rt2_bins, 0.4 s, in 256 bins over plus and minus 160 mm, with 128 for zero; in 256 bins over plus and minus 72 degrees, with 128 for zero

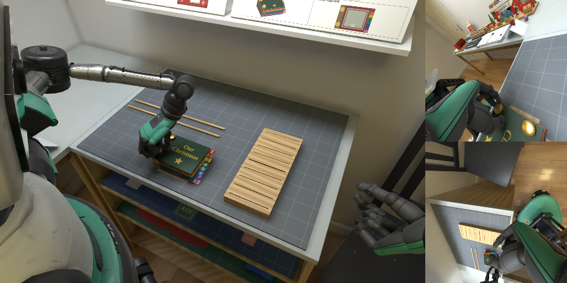R 500 -153 237, 18 97 -13, 1 -13 -99, 6, tips 15 32 124, 15 63 126, 7 44 74, -10 40 66, -21 39 60. L 317 331 71, -1 0 -100, 98 -20 -1, 27, tips 15 -26 124, 24 -68 125, 6 -68 125, -10 -41 58, -22 -41 52. Base. Camera 142 -237 667, 38 59 -71, 81 -59 -6

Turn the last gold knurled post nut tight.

0 128 128 128 128 128 128 238 128 128 128 128 128 128 128 128 128 128 128 128 128 128 128 127 129 128 128 128 195 181 128 129 128 128 128 128 128 128 128 128 127 131 128 128 131 128 128 128
